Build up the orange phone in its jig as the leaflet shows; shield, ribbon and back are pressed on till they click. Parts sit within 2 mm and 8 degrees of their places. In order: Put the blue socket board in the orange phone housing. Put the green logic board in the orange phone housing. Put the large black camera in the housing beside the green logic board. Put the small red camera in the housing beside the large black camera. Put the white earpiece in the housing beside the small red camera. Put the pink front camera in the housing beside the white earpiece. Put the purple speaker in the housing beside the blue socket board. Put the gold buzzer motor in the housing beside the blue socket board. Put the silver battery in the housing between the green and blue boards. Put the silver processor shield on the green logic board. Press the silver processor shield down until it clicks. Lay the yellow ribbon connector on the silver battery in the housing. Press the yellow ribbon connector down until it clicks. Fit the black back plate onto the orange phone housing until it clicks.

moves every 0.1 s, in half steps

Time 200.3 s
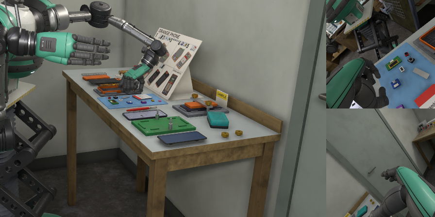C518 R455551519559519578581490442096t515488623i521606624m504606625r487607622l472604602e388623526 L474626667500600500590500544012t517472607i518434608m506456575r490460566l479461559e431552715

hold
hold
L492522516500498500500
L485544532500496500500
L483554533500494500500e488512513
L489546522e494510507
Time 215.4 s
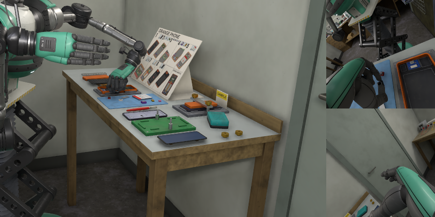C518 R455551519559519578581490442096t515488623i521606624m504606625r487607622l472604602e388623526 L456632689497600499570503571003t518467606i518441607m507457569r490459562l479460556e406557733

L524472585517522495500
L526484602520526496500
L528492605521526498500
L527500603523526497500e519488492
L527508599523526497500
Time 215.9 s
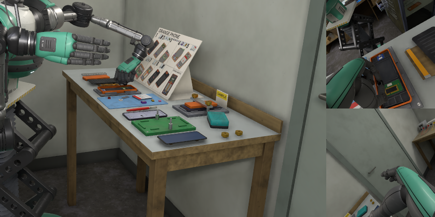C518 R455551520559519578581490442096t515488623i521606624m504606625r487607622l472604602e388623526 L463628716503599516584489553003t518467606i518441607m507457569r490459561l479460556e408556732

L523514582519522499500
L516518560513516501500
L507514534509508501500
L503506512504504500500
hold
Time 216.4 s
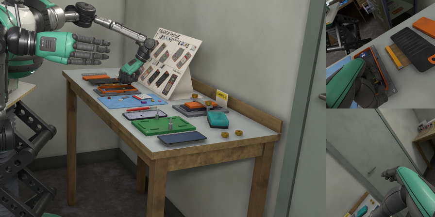C518 R455551520559519578581490442096t515488623i521606624m504606625r487607622l472604602e388623526 L466631727505597524589485543003t518467606i518441607m507457569r490459561l479460556e411555731

hold
hold
L502512504
L504520505499498498500
L503518503
L502508499
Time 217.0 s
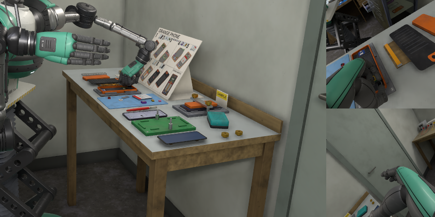C518 R455551519559519578581490442096t515488623i521606624m504606625r487607622l472604602e388623526 L467634727505597524588485544003t518467606i518441607m507457569r490459561l479460556e412556730

L498502496
L497502493i500502500
Lt500499500i500501500
Lt500501500i500499500
Lt500502500
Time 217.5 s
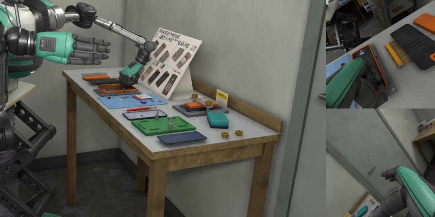C518 R455551519559519578581490442096t515488623i521606624m504606625r487607622l472604602e388623526 L467634726505597524588484544003t518467606i518441608m507457569r490459561l479460556e412556730

Lt500503500i500497499
hold
Lt500503501
hold
L500498500t499502501
L500490500
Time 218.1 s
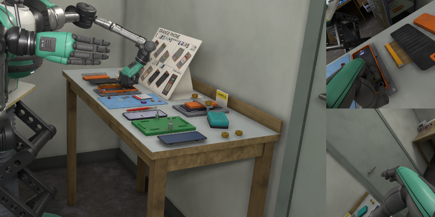C518 R455551519559519578581490442096t515488623i521606624m504606625r487607622l472604602e388623526 L467634726505597524588485544008t518470606i518438607m507457569r490459561l479460556e412556730

L498480496500502500500t499498501i500500501m500500506r500501505l500501504
L490472470496506502500t500498499i500501500m500500505r500501504
L480468441491510504500t500497499i500502500m500500501r500500501l500500501
L475474417485514506500t500500499i500501500m500500501r500500501l501500501
L474486409486516508500t500500501i500499500e506496498
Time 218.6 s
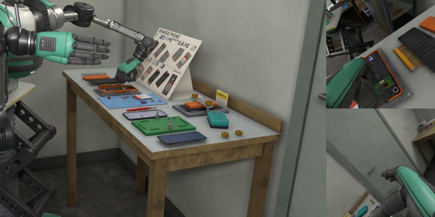C518 R455551520559519578581490442096t515488623i521606624m504606625r487607622l472604602e388623526 L464628718505598520591487540006t517468606i518439607m507457572r490460564l478461558e409555732

L470496406486516508500t500500501r500500502e509496496
L470500406485516506500e512494493
Re499498503 L470502406483516505500
L471504408483516505500
L471512419484514504500
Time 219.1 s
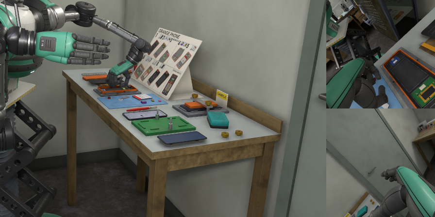C518 R455551519559519578581490442096t515488623i521606624m504606625r487607622l472604602e388623526 L456628692501600506596497526006t517468607i518437607m507457574r490460566l479461560e412555730

L482508434488512503500e516496491
L489508461
hold
L499500498498500501500
hold
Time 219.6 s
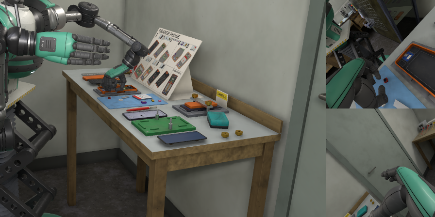C518 R455551519559519578581490442096t515488623i521606624m504606625r487607622l472604602e389623526 L453630683500600500598500521006t517468607i518437607m507457574r490460566l479461560e415555729

hold
L484516502500502500500
L472532505500504500500
L472538505
L486530503499502498500
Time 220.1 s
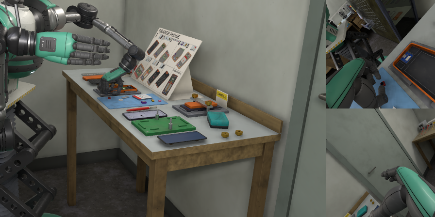C518 R455551519559519578581490442096t515488623i521606624m504606625r487607622l472604602e389623526 L449635684500600500598500519006t517468607i518437607m507457574r490460566l479461560e413556730

L498518501
hold
hold
hold
Lt500495500i500504501
hold
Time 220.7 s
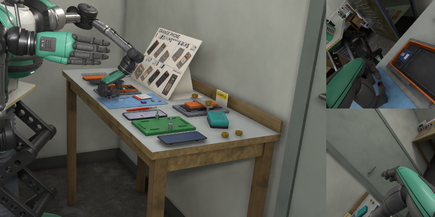C518 R455551519559519578581490442096t515488623i521606624m504606625r487607622l472604602e389623526 L449637684501600500598499519006t517468607i518437607m507457574r490460566l479461560e413557730

Li500505500
Li501506500
Lt500503499i500501499
Lt500501498i500502498m500500499r500500498l500499499
L500498500i500501498m500500497r500500497l500500498
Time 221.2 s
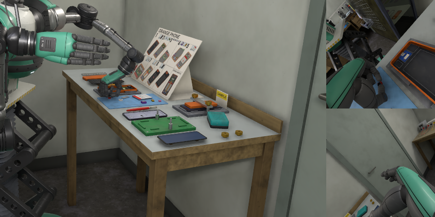C518 R455551519559519578581490442096t515488623i521606624m504606625r487607622l472604602e389623526 L449637684501600500598499519001t517466606i518443608m507457574r490460566l479461559e413557730

L498490501t500498499i500503499l500500497
L503478507504498500500m500500497r500500497
L512464523508494499500m500500498l500499498
L525460546514488498500m500499498r500499498
L536466572521484498500l500499499
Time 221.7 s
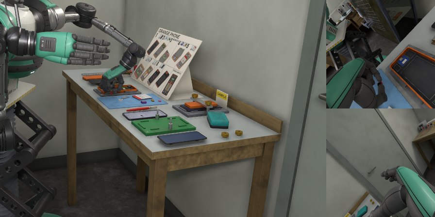C518 R455551519559519578581490442096t515488623i521606624m504606625r487607622l472604602e389623526 L451631688501600505597498523001t517466606i518443608m507457569r490460561l479460556e411556731

L545478590524480496500e498488501
L549490599526480494500e502490499
L549498599526480494500e508490494
L549504599526480494500e512496493
L544508588523482493500
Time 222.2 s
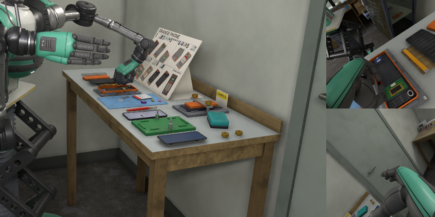C518 R455551519559519578581490442096t515488623i521606624m504606625r487607622l472604602e388622526 L462628710502597523592489537002t517466606i518443608m507456569r490459561l479460555e412554730

L532520569519486494500
L522518543513492495500
L510510520507498497500
hold
hold
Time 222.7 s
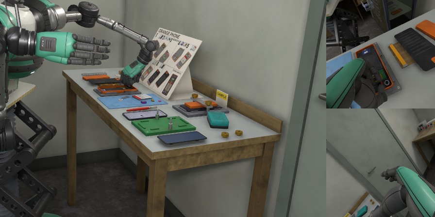C518 R455551519559519578581490442096t515488623i521606624m504606625r487607622l472604602e389623526 L468631723503594534588481543002t517466606i518443608m507456569r490459561l479460555e415555729

hold
L501512502500498500500
L502520506
L502518504499498498500
L503508501
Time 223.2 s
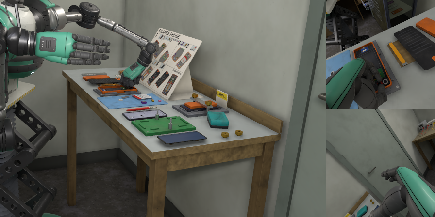C518 R455551519559519578581490442096t515488623i521606624m504606625r487607622l472604602e389623526 L469634724503594535588481544002t517466606i518443608m507456569r490459561l479460555e416555728

L498502496
L497502493i500502499
Lt500499500i500501500
Lt500501500i500499500
Lt500502500i500498500
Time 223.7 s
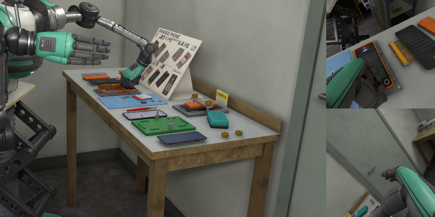C518 R455551519559519578581490442096t515488623i521606624m504606625r487607622l472604602e389623526 L468634723504594534588480544002t517466607i519443608m507456569r490459561l479460555e416556728

Lt500502500i500497500
L500500500t500503500i499496501
Li499496501
Lt500502500i499497500
L500498500
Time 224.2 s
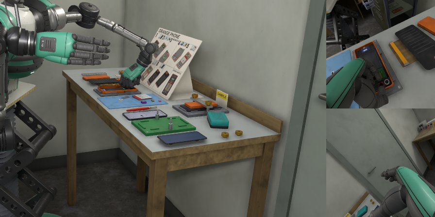C518 R455551519559519578581490442096t515488623i521606624m504606625r487607622l472604602e389623526 L468634723504594534588480544007t517470606i518440608m507456569r490459561l479460555e416556728

L500490500t500499500
L499482498500498500500t500498500m499501506r500501505l500501504
L499476492497488497500t500498499i500502499m499501505
L498478484493478494500m500500501r499500501l500500501
L498482473492470490500t500499500i500500501m500499501r499500501l500500501
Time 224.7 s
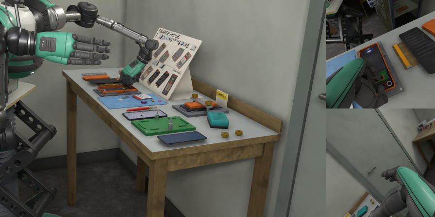C518 R455551519559519578581490442096t515488623i521606624m504606625r487607622l472604602e389623526 L468631722503594533585480549006t517468606i518439607m506457573r491460565l478461559e413555729

L495488467491466489500i500499501r500500501
L495492466491464489500m500500502
L495494466490464491500
L496494465490464491500
L496496465490464491500
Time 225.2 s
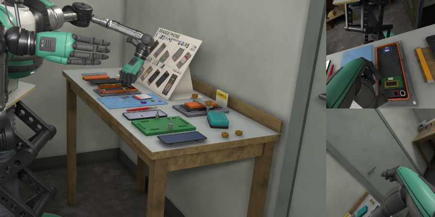C518 R455551519559519578581490442096t515488623i521606624m504606625r487607622l472604602e389623526 L467628712502597526563478575005t517468606i518438608m506457574r490460566l478461559e407556733

L496498465490464491500
L496498463490464491500
L494498464490462491500
L494498464491462493500
L495498466491462493500
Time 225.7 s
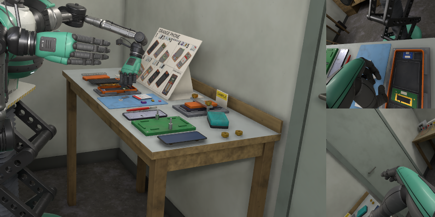C518 R455551519559519578581490442096t515488623i521606624m504606625r487607622l472604602e389623526 L466628704502598519537481591005t517468606i518438608m506457574r490460566l478461559e399557736

L496500465491464493500
L496502465490464496500
L494502464490464496500
L494500464490462496500
L495500466491462495500
